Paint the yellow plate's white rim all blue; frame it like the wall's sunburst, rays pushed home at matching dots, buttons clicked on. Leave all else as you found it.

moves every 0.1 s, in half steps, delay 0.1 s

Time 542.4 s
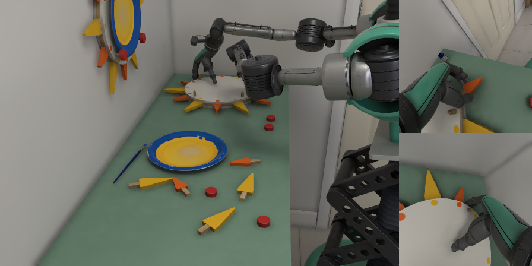C527 R501641639513598485438520576096t515488623i524606624m506607626r490540566l479539560e592590603 L550644598500600499431500428024t516473624i524434625m506433625r490457556l478459551e537589500

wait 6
Lt496486496m500505498
hold
hold
hold
R504500498 L495498504t498476492i499511497m500510496r500500501
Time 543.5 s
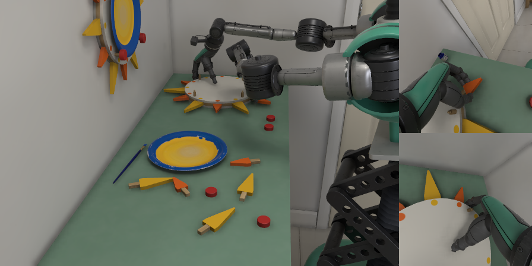C527 R501641639513598485438520576096t515488623i524606624m506607626r490540566l479539560e592590603 L550644598500600499431500428024t515473624i524434625m506433625r490457556l478459551e537589500

R508500494 L495500507t500463484i497519494m499517493
R512502492 L489500510t501459480i497521492m499519491
R510500493i500499501 L483500511t501459480i497522492m499520491r500500499
R509502496m500497500 L477500511i497522492
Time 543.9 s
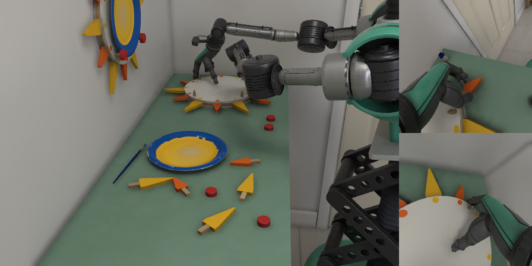C527 R502641638513598485438519576096t515488623i524610622m506610625r490540566l479539560e594592604 L550644599501600499431500428023t516471624i524434625m506434625r490457557l478459551e538589501

R505502496i499493503m500494501 L475502512501500502500
Ri498489504m499491501
Ri498486506m499488502 Lt503459480m498521491
Ri498484506m499487502
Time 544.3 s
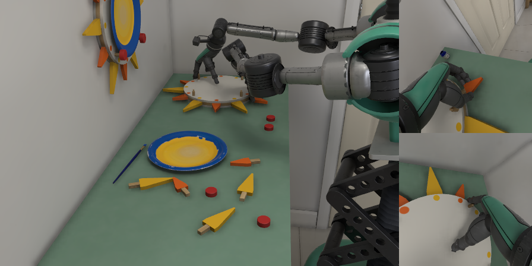C527 R503641638512598485438519576096t515488623i525614621m507614623r490540566l479539560e595592605 L547644600501600499430500428022t517471624i526434625m507433625r490457556l478459551e539589503

Ri498483506m500486502 L492500502
Ri498482506m500485502
Ri498481506m500485502
Ri498481506m500485502
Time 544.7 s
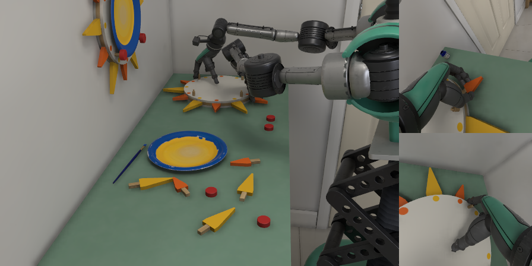C527 R503641638512598485438519576096t515488623i525611622m506610624r490540566l479539560e595592605 L547644600501600499430500428022t519471624i526434625m508434625r490457556l478459551e539589503

Ri498481506m500485503
Ri498481505
Ri498481505m500486502 Lt500461482i495522492m497518492
R504502494i498481505 L496500500t498480493i497511497m499509496
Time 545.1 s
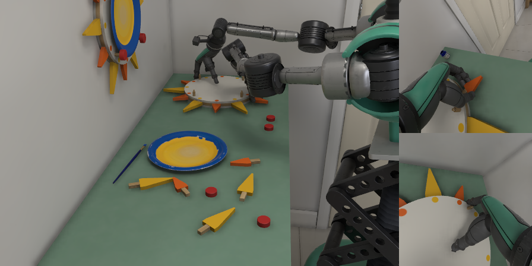C527 R503641638512598486438519576096t515488623i524607624m506607626r490540566l479539560e595592605 L547644600501600499430500428022t521471624i526434626m508435625r490457556l478459551e539589503

R503500496 L501500497t499500500i501500500m501500500e494492496
R501498497 L511500490t499501500i501499500m501498500
R503500496i498485503 L521500483t499501500i501499500m501498500
Ri498488502m500494500 L524500481t499501500i500498500m500498500
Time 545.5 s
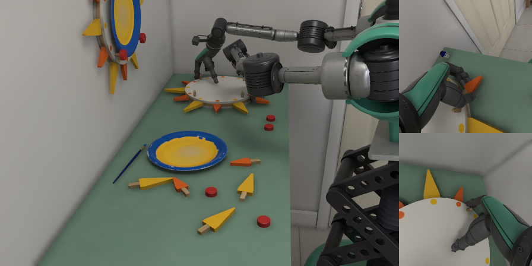C527 R502641639513598485438519576096t515488623i524600626m506600626r490540566l479539560e594592605 L548644599500600499431500428027t521474624i526432626m508433625r490457556l478459551e538588502

Ri498492502m500497500 Lm500498500
Ri499495501m500499500 Li500499500
Ri499496501m500502500 Lt497501500i498502500m499500500r500501503l500501503
Ri499498500m500503499 Lt494495500i497507499m499505500r500502510l501502509
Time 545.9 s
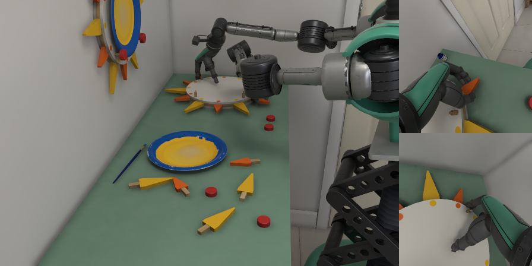C527 R503640639513598485438520576095t515488623i523598627m506598626r490540566l479539560e594592605 L551644597500600499431500428029t521475624i526430626m508431625r490457556l478459551e536588499

Ri500500499m500506499 Lt495500500l501502508
Ri500503499m500506499 Li499506500
Ri501505498m500505499 Lt499490498i499504499m499503499
Ri501506498m500503500 L500498500t501471491i498511497m499510496r500500498l500500498
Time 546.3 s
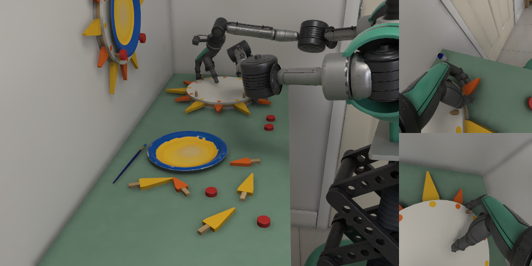C527 R503640638513598485438520576096t515488623i522597627m506604625r490540566l479539560e594592605 L551644597500600499431500428026t517477625i524435626m507435625r490459566l479461559e536588499

Ri501507498 Lt504457481i497518493m499517492r500500497
R502502495i501508497 L498498501t504456478i497521491m499519490l501500497
R506502490i501508497 L495498504t504456478i497523490m499521490r500500497l501499497
R509502491i501505498 L491498509t503457479r500500497
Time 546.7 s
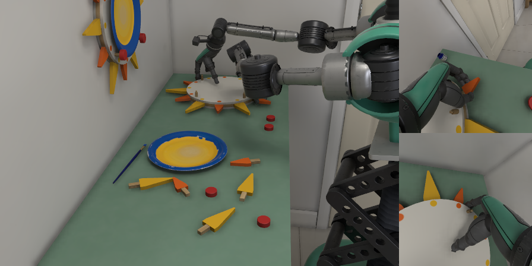C527 R503641638513598485438520576096t515488623i523602626m506606625r490540566l479539560e595592605 L551644597500600499431500428022t517472624i523435625m507435625r490460563l479461557e536588499

R506500495 L486498512l500500498
L480498514r500500497l500500498
L476500514
Ri499498501 L472500516r500499497l500499498
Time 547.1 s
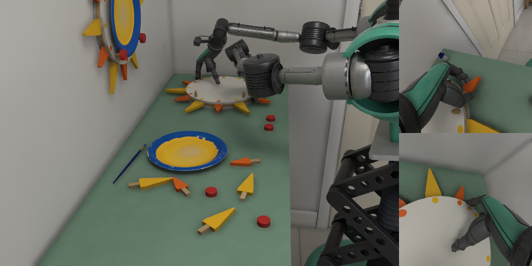C527 R504641637513598485438519576096t515488623i525609623m506608625r490540566l479539560e596593606 L549644599501600499430500428022t521472625i523435625m509435625r490460560l479460554e538588501

L470500517
Ri498494502m500496500 L469500518
Ri498490504m500492501 L469500518t498457478i497524491r500499498l500499498
Ri497486505m500489502 L471500514
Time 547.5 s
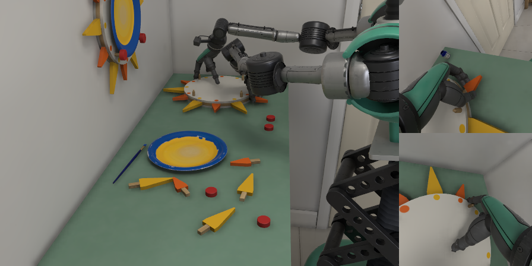C527 R503641637512598485438519576096t515488623i525615620m507614623r490540566l479539560e596593606 L546644601501600499430500429022t525472624i523434625m509436625r490459558l478459552e541588505

Ri497483506m499486503
Ri497480507m499484503 Lt495458479r499499499
Ri497478508m499482504
Ri497476508m499480503
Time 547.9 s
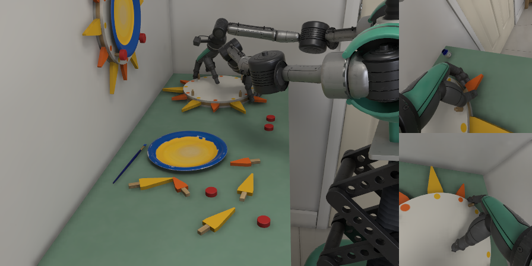C527 R503641638512598485438519576096t515488623i525616620m507615623r490540566l479539560e596593606 L545644602501600499430500429021t528471624i524433626m509437624r490458556l478459551e542588507

Ri497475508m499479503
R505502493i497473508m499478503 L490498503t496469487i497518494m498513494
R499500498i496472508m499478503 L497498499t497490498i499505499m499504499
R495500504i497473507m499479503 L507498496t500502501i500501500m501493503
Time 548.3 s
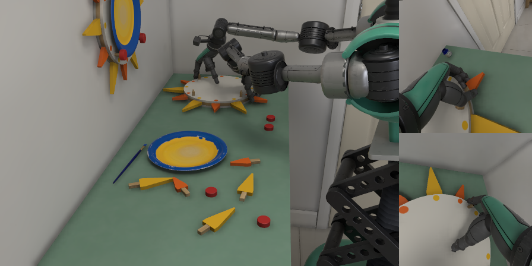C527 R503641638512598486438519576096t515488623i524611622m506610624r490540566l479539560e596593606 L544644602501600499430500429017t530470623i524432626m508444622r490457556l478459551e542588507

Ri497475506m499481502 L507498496t499503500i500500499m501492502
R503500496m500486501 Lt499503500i500500499m501493501
Ri498486502m501492500 L506498495502498499500t499502499i500499499m500495500
Ri499490502m501496500 L507498492501496497500t499504500i500497500m500495500
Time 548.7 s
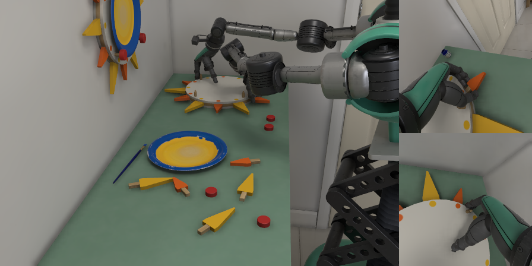C527 R502640639512598485438519576093t515488623i523596627m505596627r490540566l479539560e594591604 L546644602500600499430500428027t530474624i524430626m509435624r490457556l478459551e541588505

Ri499493501m501499500 L508498489502494495500m500496500
R503500496i499497501m501502500 L508498489502496495500t500502500m500497500
Ri500499500m501504499 L510500488502496495500t499501500i500501500r500500501l500500501
Ri500503499m500509499 L511500490502496495500t493500501m498500501r500500503l500501504
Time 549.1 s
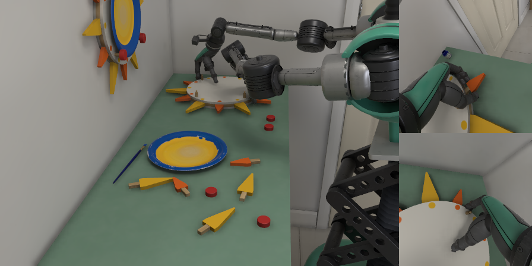C527 R502640639513598485438520576092t515488623i522593628m506595627r490540566l479539560e594591604 L547644600503600501433503426033t529477624i524428626m509430624r490457556l478459551e538590502

Ri501505499m500509499 Lt490499501i500502500r500501504l501503504
Ri501507498m500507499 Lt489498501r500502507l500501504
Ri501509497m500504499 Lt493498500i499501500m499500500r500501504l500500502
Ri501509497 Lt495497500i499504500m499503500r500501506l501500505
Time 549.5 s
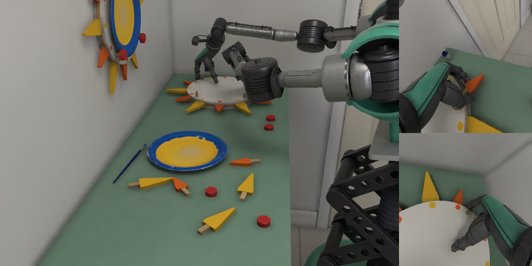C527 R502641639513598485438520576096t515488623i523597627m507605625r490540566l479539560e594591604 L548644599505600501434505425031t519476625i524430626m507431625r490459561l478461555e537591500

Rm500501500 Lt497494500i499506500m499505500
Ri501507498 Li500504500
Ri501506498 Lt499499499i500501499m500505500
Lt500496499i500504499m500501500
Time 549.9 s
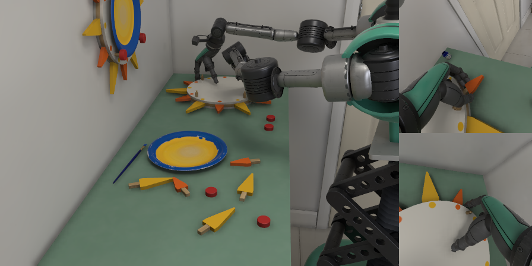C527 R502641639513598485438520576096t515488623i523602625m507607625r490540566l479539560e594591604 L549644599505600501434505425027t515475625i524431626m506434626r490460566l479461560e537591500

Lt500491498i499506499m500502499r500500499l500500499
Lt501486497i499508498m500503498r500500497l500500497
Lt501488497l501500497
Lr500500497
Lr500500497l501499498
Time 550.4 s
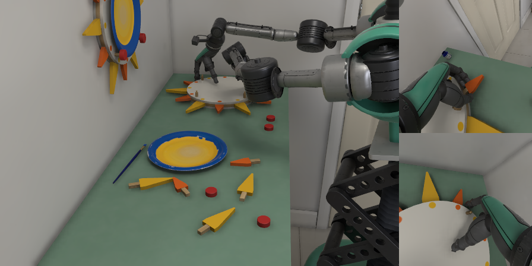C527 R502641639513598485438520576096t515488623i524603625m507607625r490540566l479539560e593591604 L548644599505600501434505425025t515473625i524432626m506436625r490460564l479461557e537591500

Lt501490498l501500498
hold
L501498497500502500500r500500497l500500498
L500498496501508502500
L497500495502514504500e502494504
L497500495504516505500r500499498l500499498
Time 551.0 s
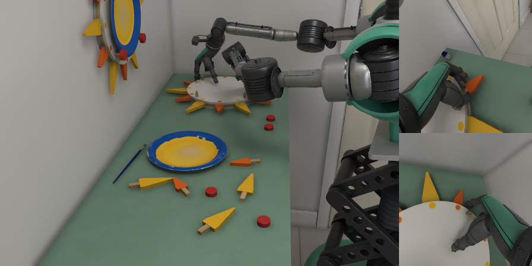C527 R502641639513598485438520576096t515488623i524604625m507607625r490540566l479539560e593591604 L548644599505600501432504426025t515473625i524432626m506436625r490460560l479460554e537591500

L497500495502514504500
L499502494501508502500t503492498r500499498
Lt503492498i499508498m500502499r500499499l500499499
Lt503491497i499509498m500503499r500499499
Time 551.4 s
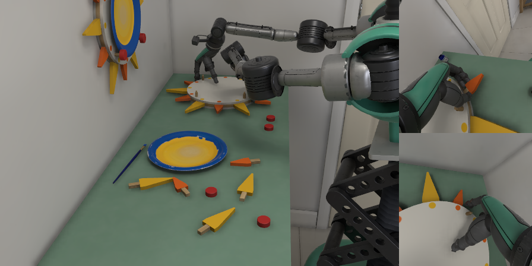C527 R502641639513598485438520576096t515488623i524604625m507607625r490540566l479539560e594591604 L548644598503600503426504433019t513469624i524432625m506437624r490459558l478459552e538590501

L499500498t503491498r500499499
Lr500499499
Lt503492498m500501500
hold
R503498496 Lt504480493i498515496m500506498r500500501l501500501
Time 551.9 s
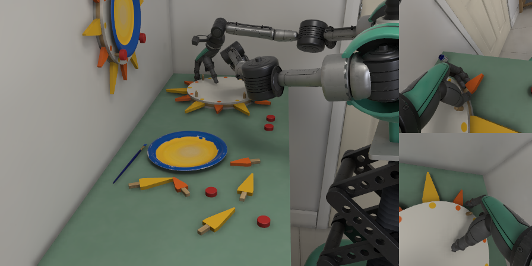C527 R502641639513598485438520576096t515488623i524604625m507607625r490540566l479539560e593591604 L548644598503600503426504433017t513468624i524432625m506439624r490458556l478458551e538590501

R508498494 L497500499t506467485i497522493m499513494
R512500492 L492500502t507462480i496525490m499515492r499500500
R512500492 L488500508t506466483i496527490m500508496r499499499l500500499
R508500494 L481502511t506464481i495529489m500509496
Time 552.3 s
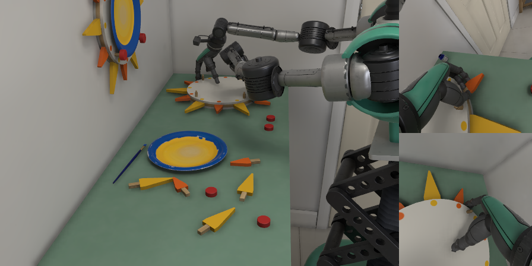C527 R504641637513598485438520576096t515488623i524604625m507607625r490540566l479539560e595593606 L547645598503600503426504433012t514464623i525431626m505444622r490458557l479458552e538590501

L476502514
L472502516i493529489
L470502517m498511495
Ri499496501 L471502514t505464480i496526490m498513493
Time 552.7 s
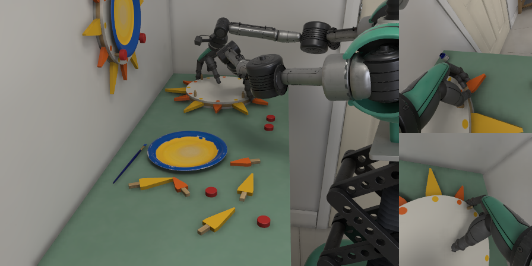C527 R505640637513598485438519576096t515488623i525610623m507609625r490540566l479539560e597593607 L545645600504600502425504434011t515464623i526433626m507443623r490457556l478458551e540590504

Ri499494503m499495501
Ri498491503
Ri498489504m499492501 L481504507
Ri498487505m499490502
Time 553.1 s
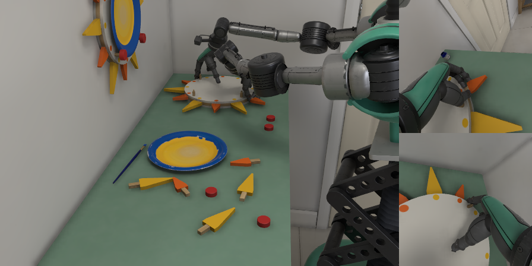C527 R504640638512598485438519576096t515488623i525614621m506613624r490540566l479539560e596593607 L544644601504600502425505434011t514464623i527434626m507441623r490457556l478458551e542590506

Ri498485505m500488502
Ri497483506m500486502
R503502496i497481507m500485503 L490502503t504475489i495516495m499510495
R498500501i497480507m499484503 L499500498t501494498i499504499m500502499
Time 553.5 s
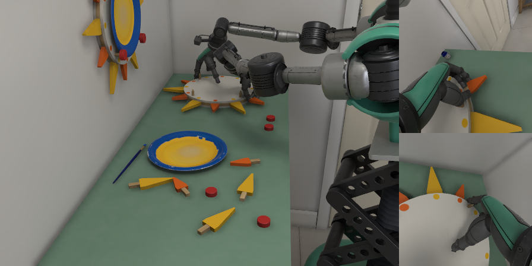C527 R504640638512598486438519576096t515488623i525614621m507613624r490540566l479539560e596593607 L543645601504600503425505434011t514464623i527434626m507442623r490457556l478458551e542590506

R495498504i497479507m499483503 L508496494t500501500i500499500m500499500
Ri498480506 L509496496t500502500i501499500m500498500
Ri498484504m500489501 Lt501502500i501498500m500498500
R504500494m501493500 Lt501502500i501498500m500497500
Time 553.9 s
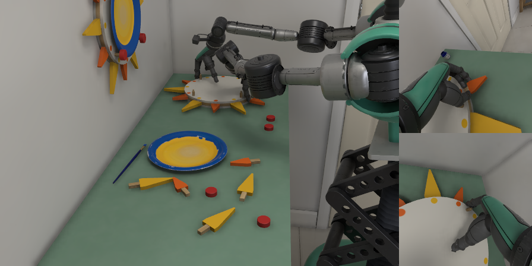C527 R502640640513598485438519576096t515488623i523602625m505602626r490540566l479539560e595592605 L544644600503600503426504433015t513466623i527432626m507440623r490457556l478458551e540590504

Rm501495500 Lt501508501i499494500m500492501r500501502l500501501
Ri499491502m501497500 Lt501513501i498494500m500487502r500500504l501503503
Ri499493502m501499500 Lt500515501i497497500m499486502r500501505l501502505
Ri500494501m501500500 Lt500514501i497501500m498489501r500501503
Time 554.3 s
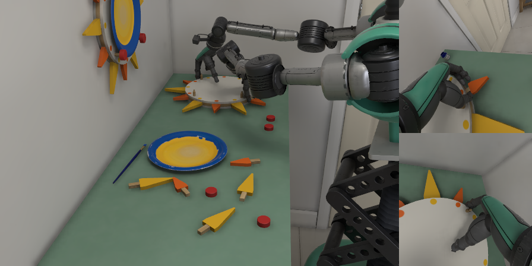C527 R503640639513598485438520576096t515488623i523600626m506600626r490540566l479539560e594591605 L544644600503600503426504433030t516473624i526426626m508430625r490458559l478460553e540590504

Ri500496501m501502500 Lt499511500m498495500r501503504l500500502
Ri500497501m500503500 Lt498507500m499502500r500502504l500500502
Ri500498501m500504500 L501498497t497500500r500501504l500500504
Ri501499500m500504499 L506498490501506502500t498496500m500505500
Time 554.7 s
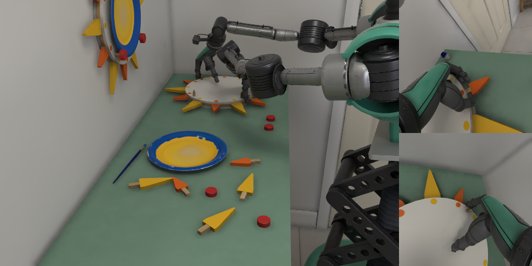C527 R503640639513598485438520576096t515488623i523601626m507602626r490540566l479539560e594592605 L544644600503600503426504433044t517485624i524428626m506424625r490460564l478461557e540590504

Ri501499500m500504499 L512500483501512502500t498494500i500502499m500500499
Ri501501499 L517500480500514500500t500490499i500504499m500502499r500499498l501500498
Ri501503499 L517500480500514500500t501488498i499506499m500503499r500500497
Ri501504499 L517500480500514500500i499507499r500500497l501499497e493496490
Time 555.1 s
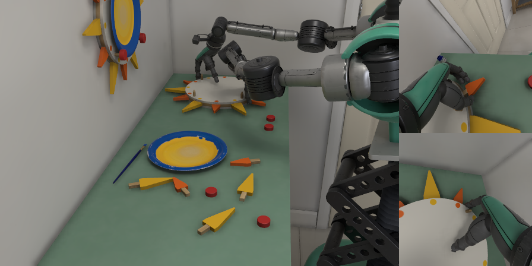C527 R503640639513598485438520576096t515488623i523599626m507606625r490540566l479539560e594592605 L547644597502600503421504438035t515478624i524430625m506426624r490460565l479461558e539590502

Ri501505498 L516500483500512500500t500502501i500496501m500500501r500500502l500500502
Ri501506498 L509498491t499505501i501494501r500500502l500500502
Ri500504498 Lt499506502i501493501
Lt500503500i500498500r500500501l500500501
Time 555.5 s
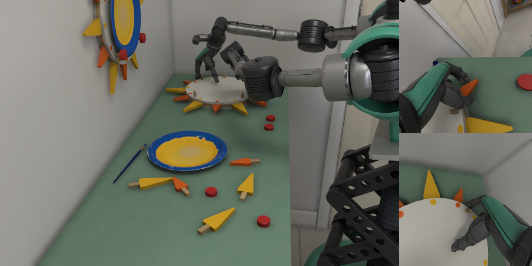C527 R503640639513598485438520576096t515488623i524602625m507606625r490540566l479539560e594591605 L549644594502600503417504444035t515478624i524429626m506428625r490460565l479461559e537590500

Lt500501500
Lt500499500
Lt500499500
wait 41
L502500499
R501502497500502500500 L505500496
R502504495500506500500 L506500490
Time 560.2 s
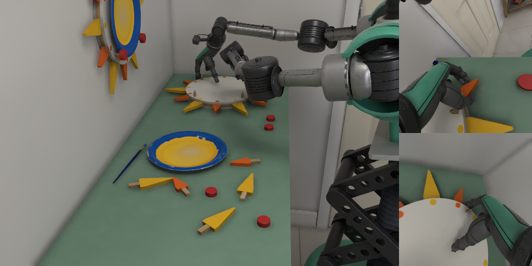C527 R503640639513598485438520576096t515488623i524602626m507606625r490540566l479539560e594591605 L549644594502600503417504444036t515479625i523427626m506427625r490460566l478461560e537590500

R501504493500506500500 L509498487
R501504493500506500500i500504499 L510498488503498501500
Ri500504498 L507500492
L503500496500500500500
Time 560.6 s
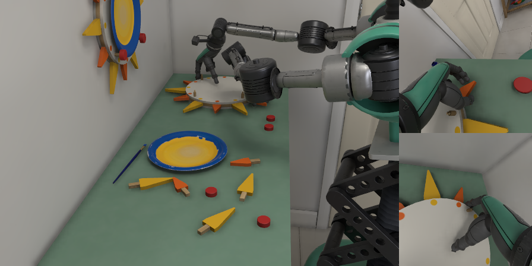C527 R503641638512598484441520578096t515488623i524604625m507606625r490540566l479539560e594592605 L550644592502600503418504443036t515479625i523427626m506427625r490460566l478461560e536590497

Ri500501499
Lt500497500i500504500m500503500
Ri500500501 Lt500494500i500506500m500505500
R500498500 Li500506500
